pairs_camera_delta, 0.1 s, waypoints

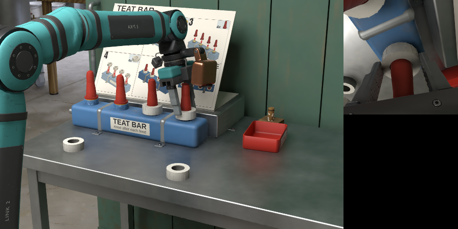R 35 -18 1535, 20 96 18, 61 -26 75, 55. Camera 583, -1 -95 -32

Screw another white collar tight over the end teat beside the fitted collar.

position x=+3 y=+0 z=+1 rotation rx=+0.4 ry=+56.8 rz=+19.4 grip=-11
